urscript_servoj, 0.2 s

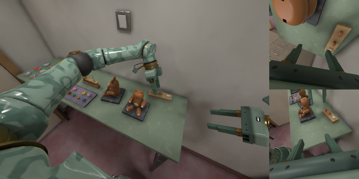R joints 69 67 -64 118 -82 55 -60, 466 -154 158, 15 81 -57, 98 -18 1, 63. L joints 94 28 -84 74 -101 96 111, 565 92 125, -16 -42 -89, 98 8 -21, 69. Torso joints 261. Base. Head 26 45. Camera 172 36 498, 64 31 -71, 44 -90 0
servoj([1.2012, 1.1608, -1.1124, 2.0569, -1.4296, 0.9635, -1.0414]) # right
rq_move(110) # right
servoj([1.6420, 0.4967, -1.4580, 1.2966, -1.7673, 1.6786, 1.9455]) # left
rq_move(94) # left
set_torso([0.261])
set_base([0.000, 0.000, 0.0000])
set_head([0.4534, 0.7840])

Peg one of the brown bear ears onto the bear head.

servoj([1.5493, 0.5944, -1.3804, 1.2548, -1.5936, 1.4212, 1.8148]) # left
set_base([0.000, 0.000, 0.0003])
set_head([0.4518, 0.7840])
